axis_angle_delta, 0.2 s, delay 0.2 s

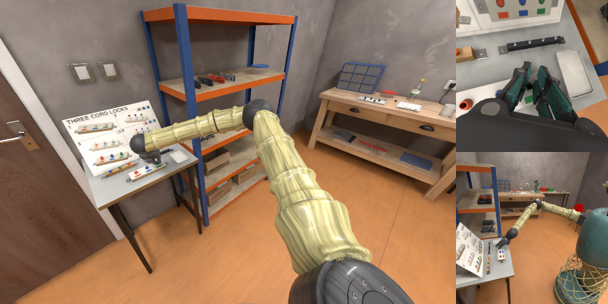R 943 -199 50, 57 -26 -78, -43 -90 0, 15. Camera 120 -54 606, 65 -50 -57, -61 -79 0

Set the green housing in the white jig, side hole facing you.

position: 0.0 0.0 0.0; gripper: 2.6
